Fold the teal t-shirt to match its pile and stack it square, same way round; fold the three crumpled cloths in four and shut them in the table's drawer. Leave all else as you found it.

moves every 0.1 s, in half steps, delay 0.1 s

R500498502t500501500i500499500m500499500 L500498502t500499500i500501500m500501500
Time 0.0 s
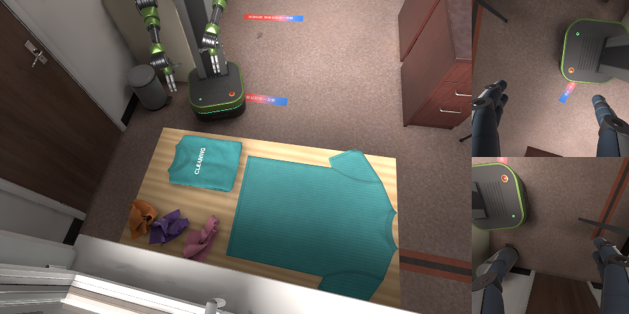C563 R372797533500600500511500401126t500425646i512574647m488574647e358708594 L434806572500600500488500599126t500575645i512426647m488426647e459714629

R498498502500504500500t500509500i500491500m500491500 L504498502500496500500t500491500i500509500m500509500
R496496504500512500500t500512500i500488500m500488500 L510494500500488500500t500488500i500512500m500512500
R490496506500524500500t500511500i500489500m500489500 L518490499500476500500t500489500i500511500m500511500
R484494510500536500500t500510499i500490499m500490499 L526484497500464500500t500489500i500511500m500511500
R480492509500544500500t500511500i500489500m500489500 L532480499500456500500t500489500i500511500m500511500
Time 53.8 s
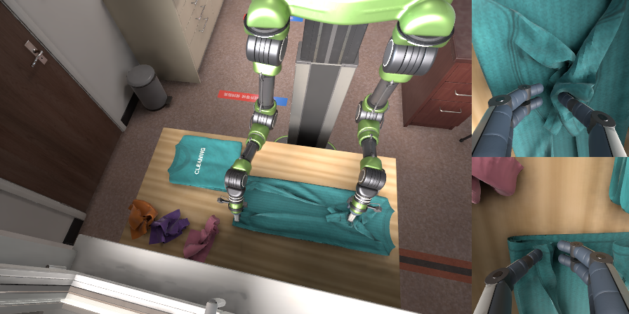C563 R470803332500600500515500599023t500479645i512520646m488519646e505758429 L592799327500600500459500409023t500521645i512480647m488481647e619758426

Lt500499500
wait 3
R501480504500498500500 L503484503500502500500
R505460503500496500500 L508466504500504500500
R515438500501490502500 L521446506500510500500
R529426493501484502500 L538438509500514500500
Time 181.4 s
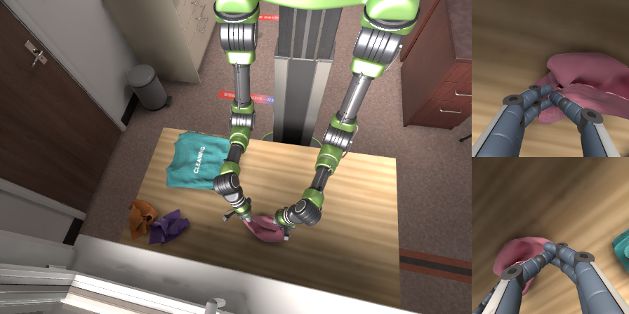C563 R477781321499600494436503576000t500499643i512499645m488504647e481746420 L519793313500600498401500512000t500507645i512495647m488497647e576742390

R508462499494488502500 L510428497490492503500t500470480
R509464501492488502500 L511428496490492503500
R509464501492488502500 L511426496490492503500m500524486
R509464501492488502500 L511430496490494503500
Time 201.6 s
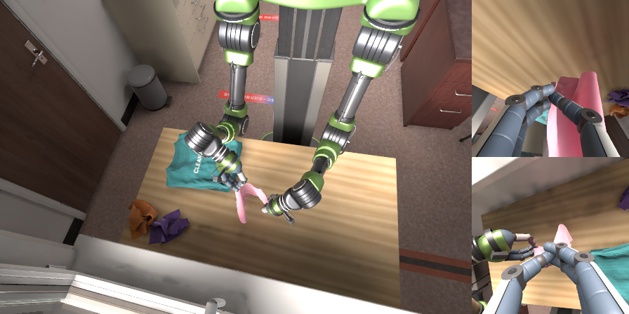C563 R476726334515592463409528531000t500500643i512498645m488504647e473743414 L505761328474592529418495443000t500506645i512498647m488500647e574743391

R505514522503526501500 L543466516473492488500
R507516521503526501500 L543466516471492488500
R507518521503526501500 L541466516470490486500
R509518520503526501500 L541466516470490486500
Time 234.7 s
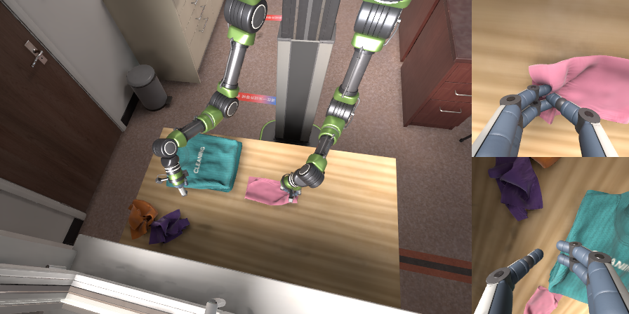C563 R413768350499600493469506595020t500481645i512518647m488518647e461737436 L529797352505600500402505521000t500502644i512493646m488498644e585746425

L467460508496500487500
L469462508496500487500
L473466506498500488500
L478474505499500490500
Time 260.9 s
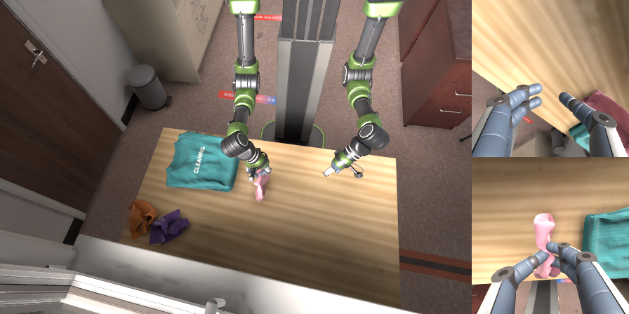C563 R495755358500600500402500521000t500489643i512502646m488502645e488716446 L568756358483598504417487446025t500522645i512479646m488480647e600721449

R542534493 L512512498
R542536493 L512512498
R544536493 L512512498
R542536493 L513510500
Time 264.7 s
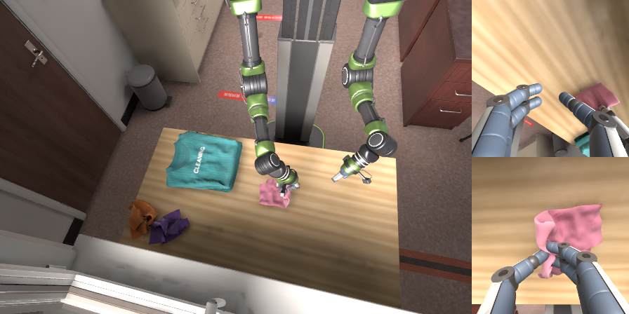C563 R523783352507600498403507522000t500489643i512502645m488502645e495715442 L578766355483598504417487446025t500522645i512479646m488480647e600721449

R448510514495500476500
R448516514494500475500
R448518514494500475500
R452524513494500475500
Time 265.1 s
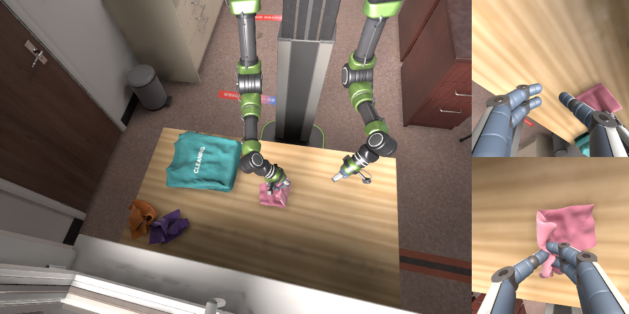C563 R515784354520598495404521521000t500489643i512502646m488502645e491716445 L578766355483598504417487446025t500522645i512479646m488480647e600721449

R454530512494500475500
R455534512494500475500
R457534511494500475500
R461536510495500476500
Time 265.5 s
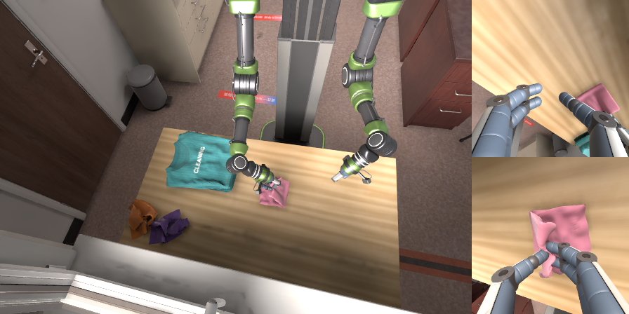C563 R508789356534594492409535520000t500489643i512502646m488502645e487716445 L578766355483598504417488446025t500522645i512479646m488480647e600721449

R465538509496500480500
R471536509497500484500
R479526507498500488500
R487516504498500492500
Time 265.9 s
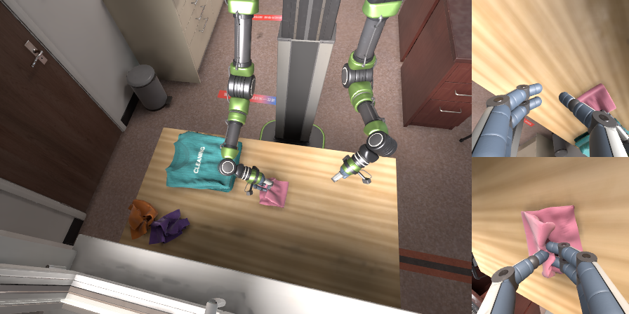C563 R502795357546588490414547519000t500489643i512502646m488502645e482713440 L578766355483598504417488446025t500522645i512479646m488480647e600721449

R495506504
hold
hold
hold
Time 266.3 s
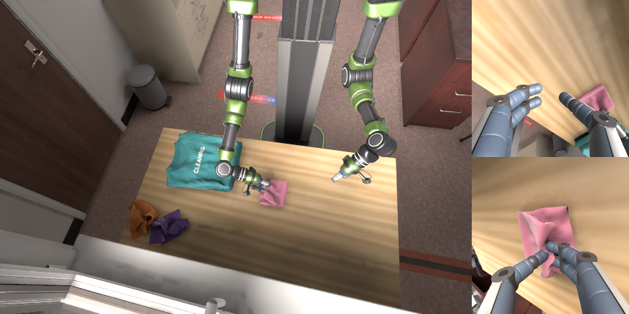C563 R500797357549587489416550519000t500489643i512502646m488502645e480712437 L578766355483598504417488446025t500522645i512479646m488480647e600721449

Rt500521488i500484490m500484491
Rt500506496i500501497m500501497
Rt500489501i500518501m500518501
Rt500483503i500523502m500523502
Rt500481503i500523501m500523502
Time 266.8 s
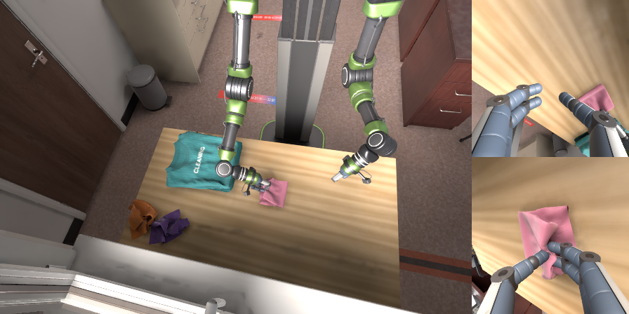C563 R500797358549587489415550519000t500489642i512507645m488507644e480712437 L578766355483598504417488446025t500522645i512479646m488480647e600721449

Rt500490502i500512501m500512501
Rt500497500i500504500m500504500
hold
Ri500499500
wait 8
R497490503501500504500
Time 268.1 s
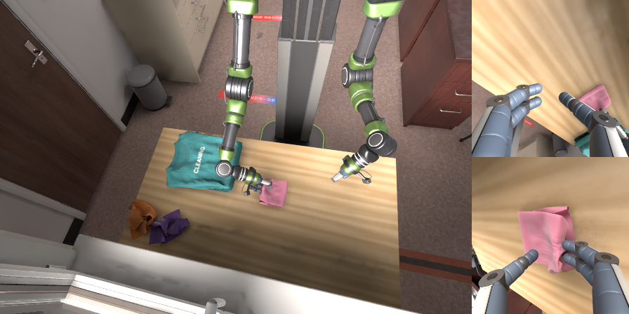C563 R500797358549587489415550519036t500473645i512526647m488527646e480712437 L578766355483598504417488446025t500522645i512479646m488480647e600721449

R490480503502500506500
R485464505502500512500
R481452506503500516500
R481444508504500520500
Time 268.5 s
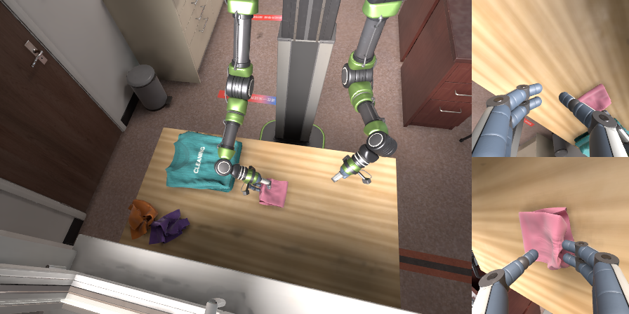C563 R499794358545589490413546519036t500473645i512526647m488527646e481713440 L578766355483598504417488446025t500522645i512479646m488480647e600721449

R483440505505500524500
R483440505506500525500
R484442503506500525500
R484442503506500525500
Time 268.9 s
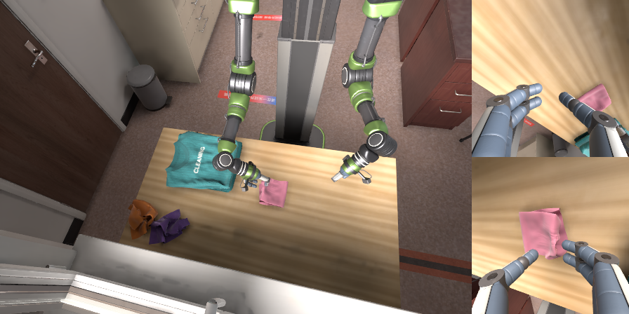C563 R495784358533594493408534520036t500473645i512526647m488527646e483716446 L578766355483598504417488446025t500522646i512479646m488480647e600721449

R484444503505500524500
R486450502505500522500
R489460504503500516500
R495476504503500510500
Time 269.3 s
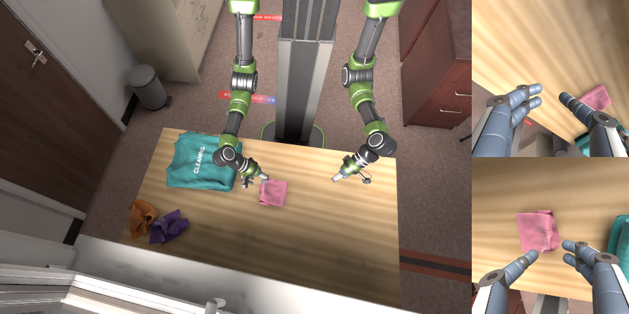C563 R492776359520598495404521521036t500473645i512526647m488527646e485717449 L578766355483598504417488446025t500522645i512479646m488480647e600721449

R497488503
hold
hold
hold
B504501500
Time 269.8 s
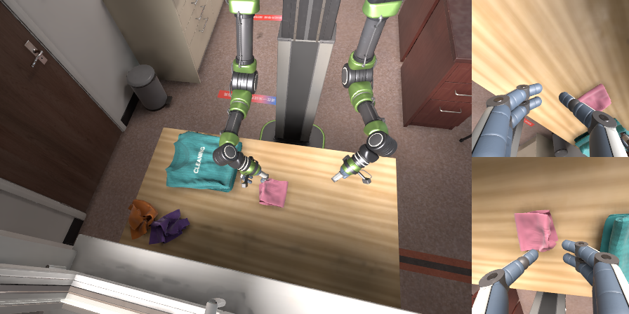C563 R492774359517598496404518521036t500473645i512526647m488527646e485717449 L578766355483598504417488446025t500522645i512479646m488480647e600721449

B514504500
B527507501
B537510501
B540511501
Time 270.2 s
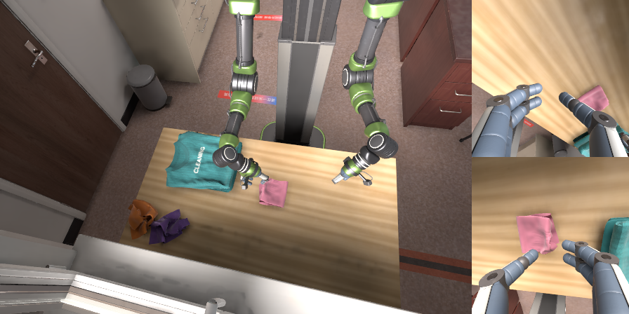C563 R492773355517598496404518521036t500473645i512526647m488527646e486717443 L578765352483598503417487446025t500522645i512479646m488480647e600721444

B535510500
B523506500
L500494513498498501500
L500490521
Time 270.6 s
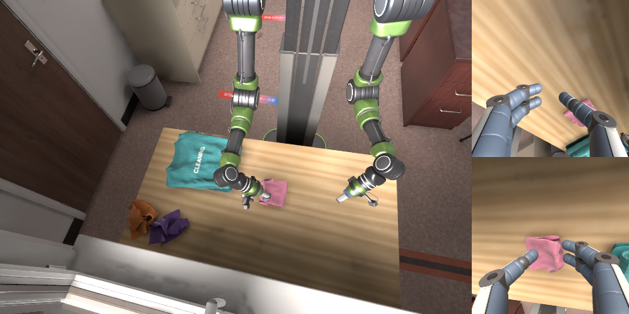C563 R493775337517598497404517521036t500473645i512526647m488527646e487717429 L579767333483598505417488446025t500522646i512479646m488480647e601721429

R499492517498500501500
hold
R500504492
hold
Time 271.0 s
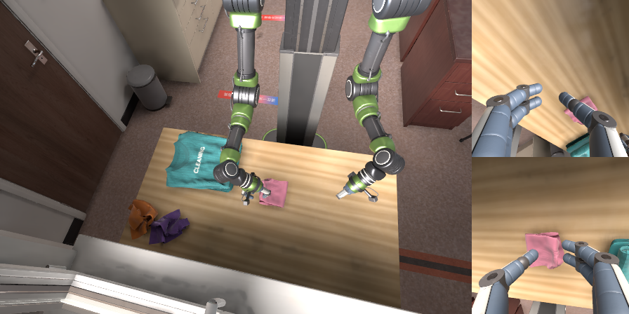C563 R493773341517598496404518521036t500473645i512526647m488527646e487717430 L579765338483598503417487445025t500522646i512479646m488480647e601721431

hold
hold
hold
hold
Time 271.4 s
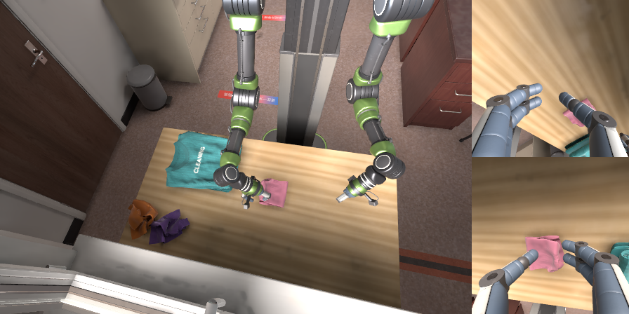C563 R493774338517599497404517521036t500473645i512526647m488527646e487717429 L579767335483598504417487445025t500522646i512479646m488480647e601721430

hold
hold
hold
R500498500 L500498500
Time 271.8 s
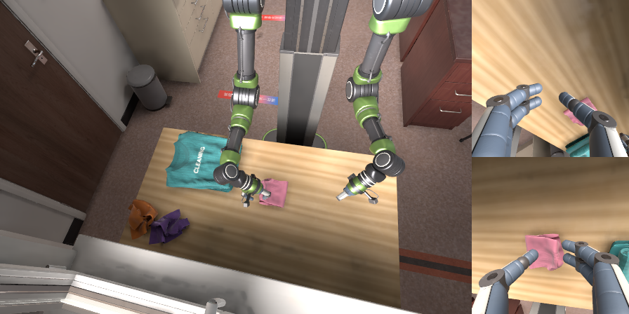C563 R493774339517598497404517521036t500473645i512526647m488527646e487717429 L579766336483598503417487445025t500522646i512479646m488480647e601721430

Re500508500 Le499508498
Re500516500 Le499516498
Re500526500 Le501526496
Re499532498 Le500532494
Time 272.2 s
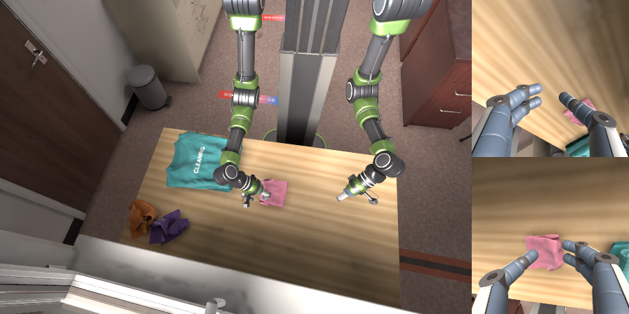C563 R493774339517599497404517521036t500473645i512526647m488527646e487718429 L579766336483598503417487445025t500522646i512479646m488480647e601722430

R501498502e499538498 Le500538492
Re499544496 Le501544489
Re499548496 Le500548487
Re498550494 Le500552487
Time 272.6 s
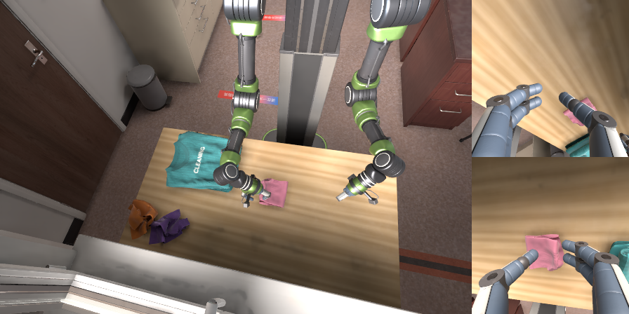C563 R493774339517599497404517521036t500473645i512526647m488527646e487724429 L579766336483598503417487445025t500522645i512479646m488480647e601728429

Re498550492 Le500552485
Re497550490 Le501552483
Re497550490 Le500552481
Re496550489 L501498502e500552479
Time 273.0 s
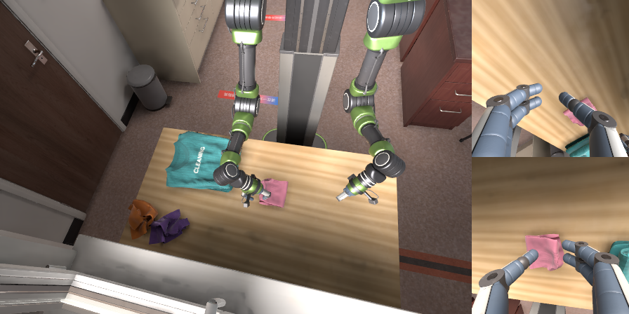C563 R493773339517598497404517521036t500473645i512526647m488527646e486732428 L579766336483598503417487445025t500522645i512479646m488480647e601736427

Re496550489 Le500552479
Re496546489 Le500548479
Re496540489 Le500542481
R501500502e497532490 L501500502e501534483
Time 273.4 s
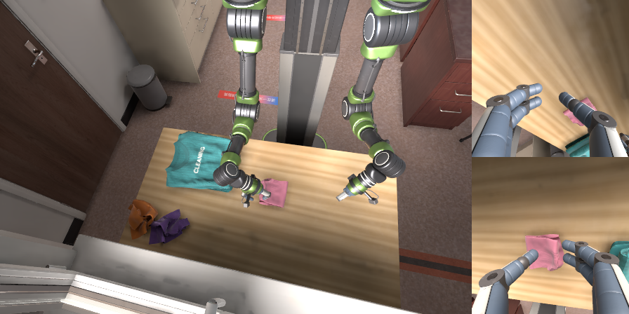C563 R493773339517599496404517521036t500473645i512526647m488527646e486741427 L579766336483598503417487445025t500522646i512479646m488480647e601745424

Re498524492 Le500526485
hold
R501500502
hold
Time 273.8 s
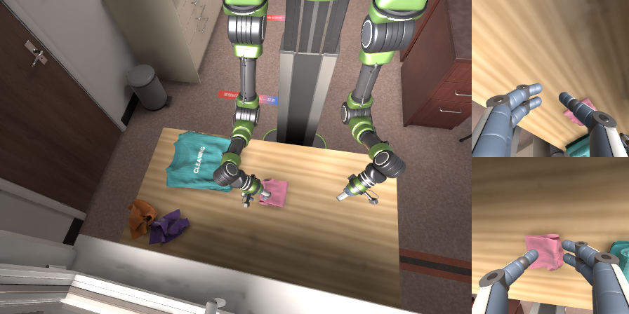C563 R493774339517598497404517521036t500473645i512526647m488527646e486745426 L579766336483598503417487445025t500522646i512479646m488480647e601750422

hold
R485500500501506502500t500504500i500495500m500495500
R468498499501514504500
R443496497502526506500t500504500i500495500m500495500
R425494496500534506500t500504500i500495500m500495500
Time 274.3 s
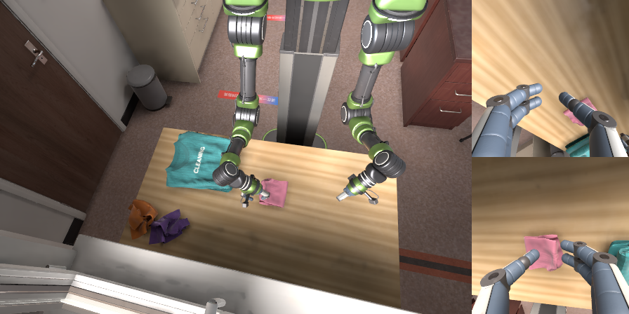C563 R491774339516599497404516524031t500475645i512523647m488523646e485745426 L579766336483598503417487445025t500522646i512479646m488480647e601750422

R413494495500540508500t500504500m500496500
R408494495500542508500t500503499i500497499
R408494495501542510500t500510497i500492498m500493498
R408494493501542510500t500502499i500497499m500498499
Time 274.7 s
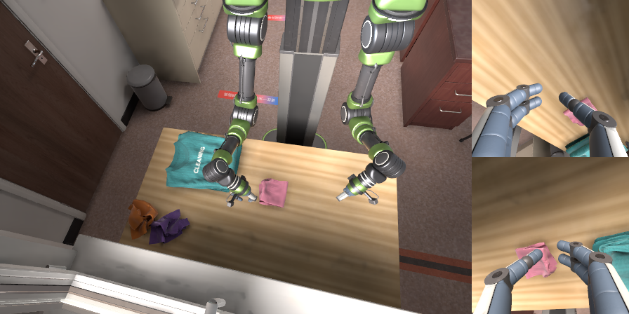C563 R478773338511599494411513543022t500480645i512518647m488519646e483746427 L579766336483598503417487445025t500522646i512479646m488480647e601750422

R408494495501542510500t500506498i500494498m500494498
R408494493500542508500t500496502i500504501m500503501
R408494495500542508500
R410494494500542508500t500496502
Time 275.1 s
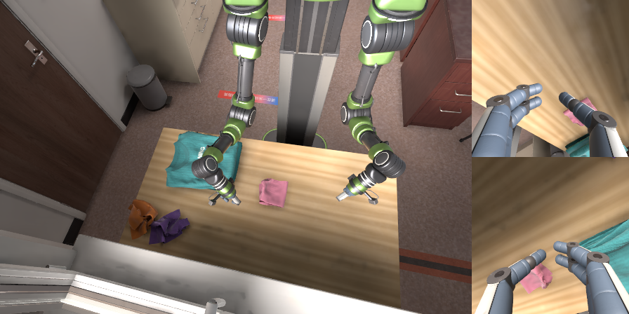C563 R462772336505600493423508564012t500485643i512514645m488514645e480745426 L579766336483598503417487445025t500522646i512479646m488480647e601750422

R415498495502542508500i500502501
R417502496502542506500
R422506497503542503500
R426506498502542501500
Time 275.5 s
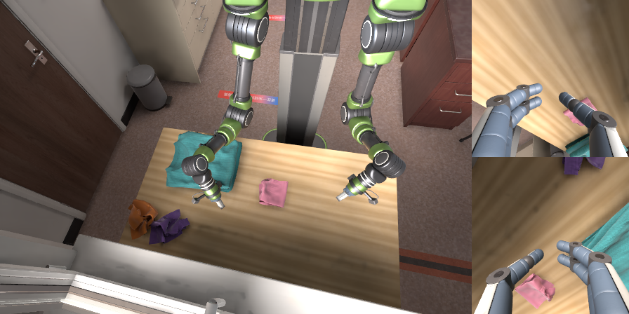C563 R447772335500600494441505580020t500481645i512518647m488518646e476744425 L579766336483598503417487445025t500522645i512479646m488480647e601750422

R429508499504542499500
R429508499504542499500
R427508500504542499500
R429508499502542499500
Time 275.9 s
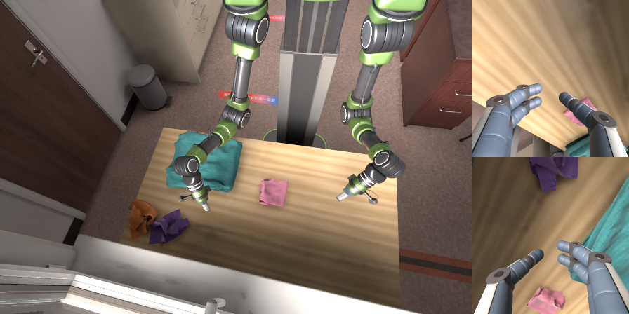C563 R435773335499600496462503592020t500481645i512518647m488518646e473743423 L579766336483598503417487445025t500522645i512479646m488480647e601750422

R429508499502542499500
R429508501502542499500
R429508501504542499500
R429510501504544499500
